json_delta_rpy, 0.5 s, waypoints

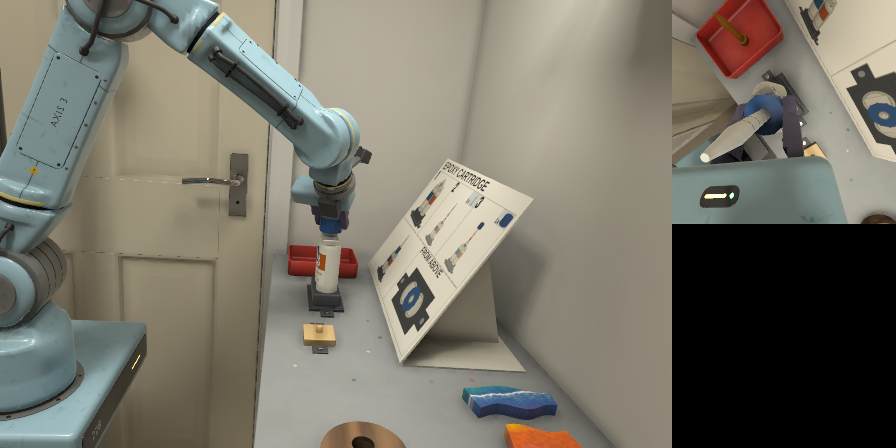R 540 158 1007, 25 53 -81, 90 -43 0, 38. Camera 434 -650 1222, 11 96 -26, 99 -9 9

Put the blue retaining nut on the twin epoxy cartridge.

{"arm": {"position": {"x": -3.6, "y": -6.2, "z": 2.0}, "rotation": {"roll": -0.4, "pitch": 0.7, "yaw": -18.8}, "grip": 0.00}}
